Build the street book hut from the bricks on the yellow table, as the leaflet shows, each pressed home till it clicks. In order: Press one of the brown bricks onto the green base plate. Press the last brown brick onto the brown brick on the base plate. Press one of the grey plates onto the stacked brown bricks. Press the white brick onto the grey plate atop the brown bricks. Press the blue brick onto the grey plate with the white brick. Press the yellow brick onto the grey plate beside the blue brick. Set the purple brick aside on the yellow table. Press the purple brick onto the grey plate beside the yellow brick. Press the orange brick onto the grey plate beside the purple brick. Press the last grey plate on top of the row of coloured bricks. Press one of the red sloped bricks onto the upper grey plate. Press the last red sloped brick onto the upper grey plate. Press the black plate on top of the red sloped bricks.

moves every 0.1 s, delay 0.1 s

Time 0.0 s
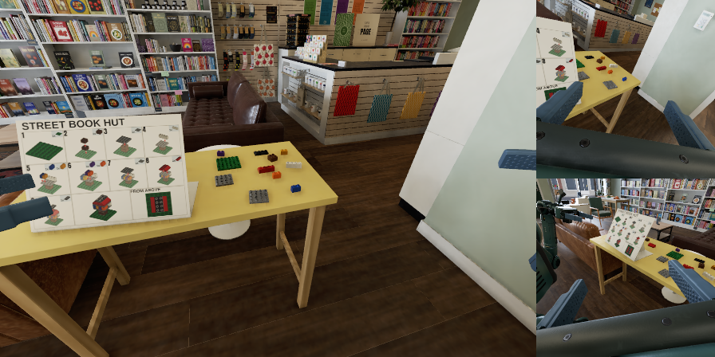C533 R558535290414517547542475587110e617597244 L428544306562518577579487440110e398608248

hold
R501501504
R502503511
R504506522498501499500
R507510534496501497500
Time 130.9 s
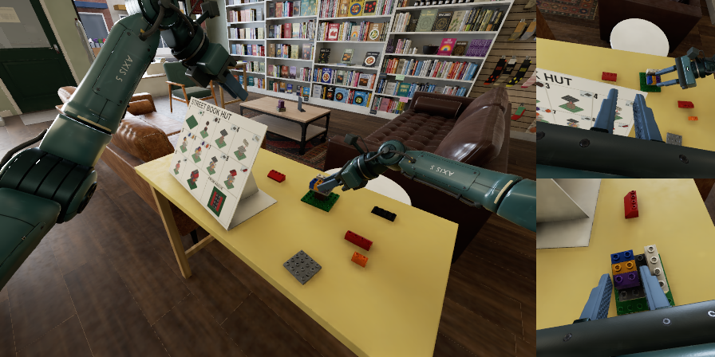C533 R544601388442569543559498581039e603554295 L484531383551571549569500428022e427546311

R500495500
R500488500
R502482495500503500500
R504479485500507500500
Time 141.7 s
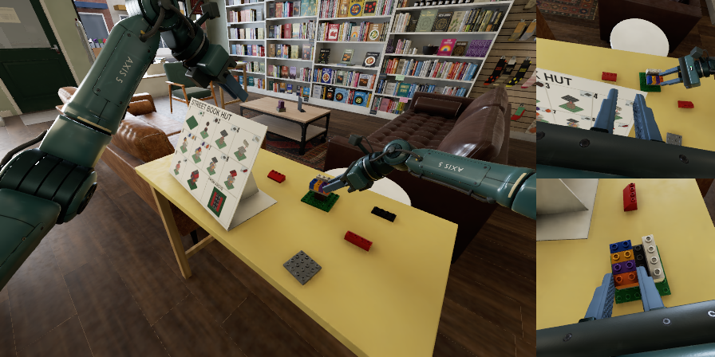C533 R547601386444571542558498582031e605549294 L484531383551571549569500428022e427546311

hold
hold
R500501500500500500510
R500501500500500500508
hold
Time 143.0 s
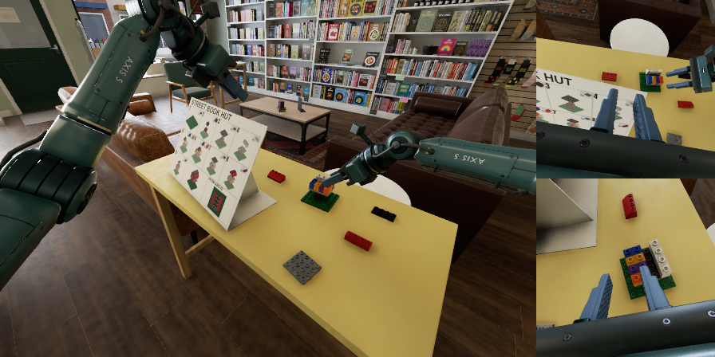C533 R545591380451572549569497572039e610540290 L484531383551571549569500428022e427546311

R493500480499519501500
R493501480499518501500e500485496
R493503480499519500500e501496498
R493503481500520500500e500502501
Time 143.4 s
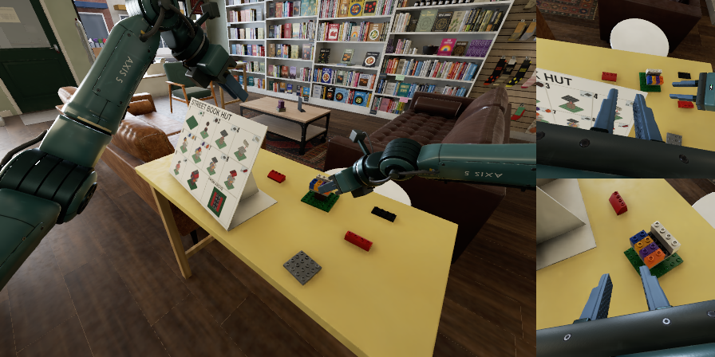C533 R542591370466572561586498550039e612530286 L484531383551571549569500428022e427546311

R492504481500520500500e496502505
R492504481500519501500
R492505482500519501500
R492506482500520500500
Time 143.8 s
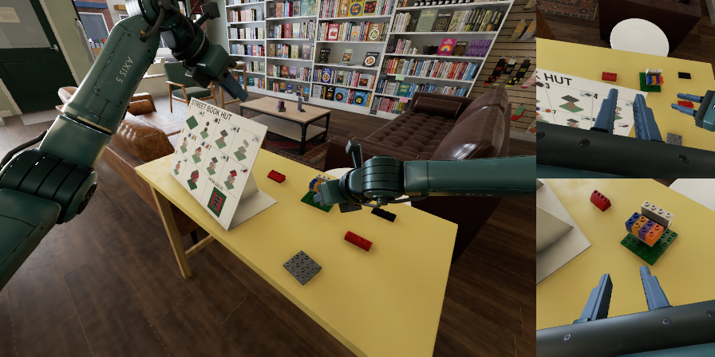C533 R538592361485571569597499523039e610531288 L484531383551571549569500428022e427546311

R492506482500520500500
R492506481500519500500
R492506481500519500500
R491506482500519500500e473499517
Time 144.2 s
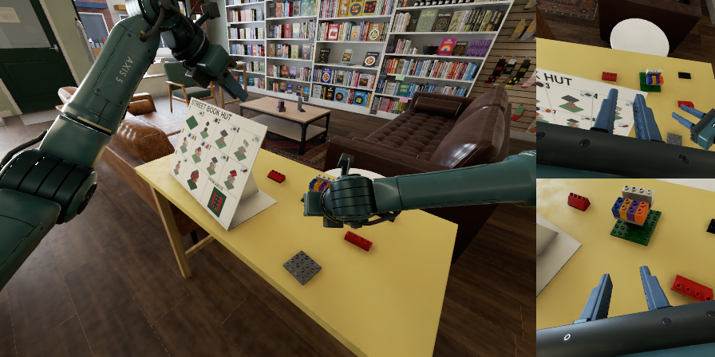C533 R534595353505571571600499494039e602532295 L484531383551571549569500428022e427546311

R492505482500519500500
R492504481500519500500e468499515
R491504481500519500500e466499514
R491504482500519499500e467504513
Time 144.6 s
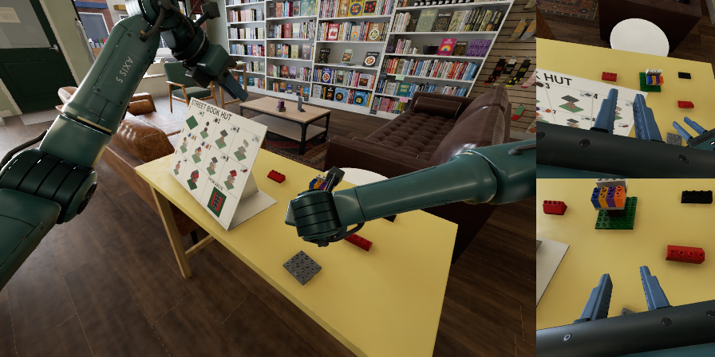C533 R530597345525570567594499465039e589532302 L484531383551571549569500428022e427546311

R491505481500519500500e469507511
R491505481500519500500e469505509
R491506481500519499500e466496506
R491508482500517499500e465492504
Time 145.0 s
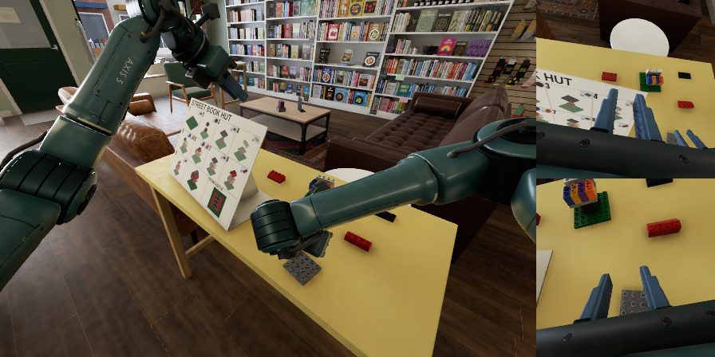C533 R526599336544570557580499440039e575534307 L484532383551571549569500428022e427546311

R491510483500514500500e470494502
R493512486500511500500e475497501
R496512491500506500500e485503501
R498509496500502500500e494505501
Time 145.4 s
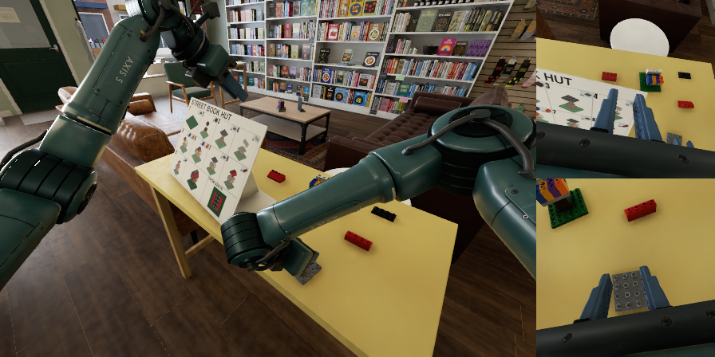C533 R523603330555569548566499425039e561532308 L484531383551571549569500428022e427546311

Re500505501
hold
hold
hold
R500502500500500500540
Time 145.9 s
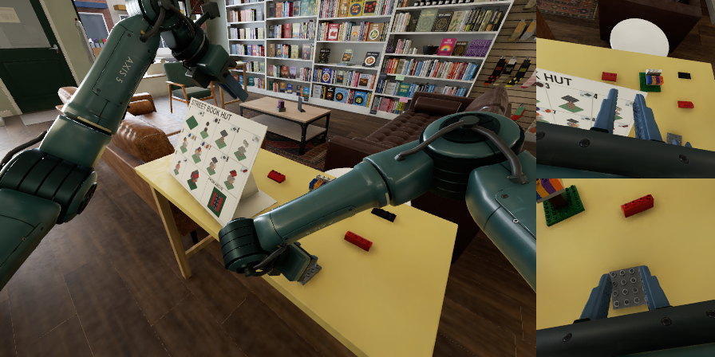C533 R522605329555569547566499425039e560534308 L484531383551571549569500428022e427546311

R500503500500501500540
R500503500500500500537
R500503500
R500505501500500500500
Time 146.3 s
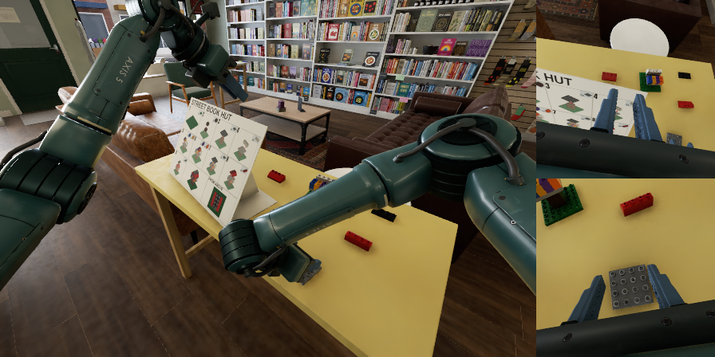C533 R522606329555569547565499424063e559534308 L484531383551571549569500428022e427546311

R500508501
R501511501
R501512501500501500500
R500513501
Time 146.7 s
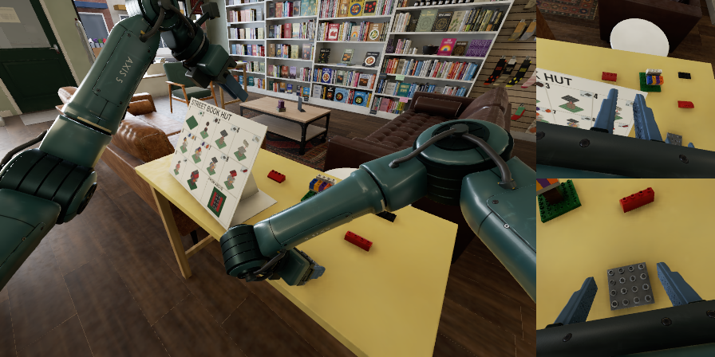C533 R523609330555569547565499424082e559536309 L484531383551571549569500428022e427546311

R500512500
R500509500
R500505500
R500502500
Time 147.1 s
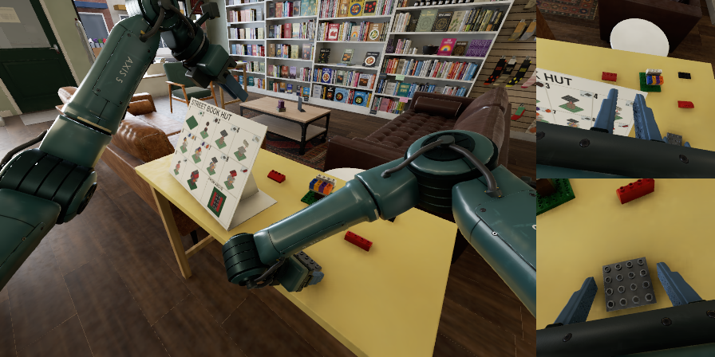C533 R523614330556569547565499424082e558540309 L484531383551571549569500428022e427546311

hold
hold
R500500500500500500460
R500500500500500500460
R500500500500500500460
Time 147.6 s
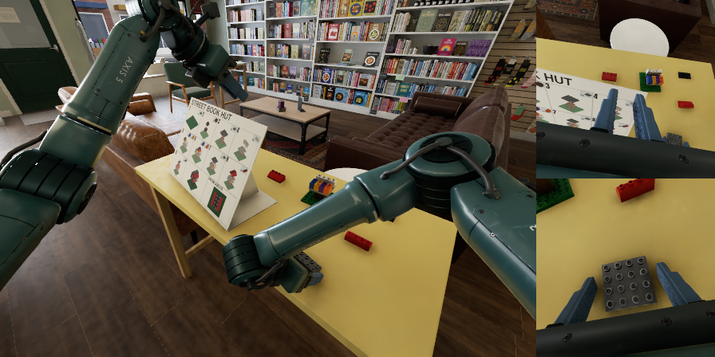C533 R523615330556569547565499424076e558540309 L484531383551571549569500428022e427546311

R500500500500500500460
R500500500500500500490
R500500500500500500490
R500499500500500500490
R500493500
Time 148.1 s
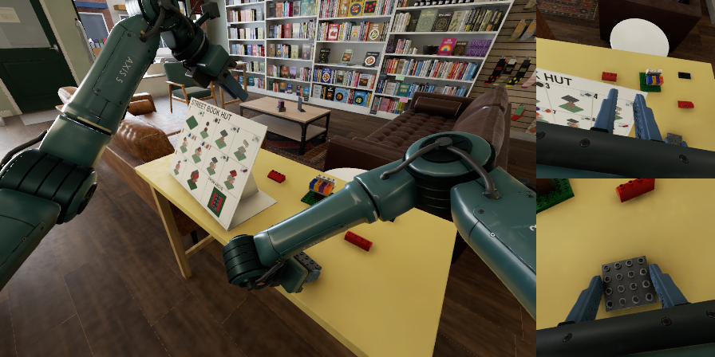C533 R523615330556569547565499424063e558540309 L484531383551571549569500428022e427546311

R500484502500500501500
R501473509499498501500
R503466518498497502500
R505466528497496503500
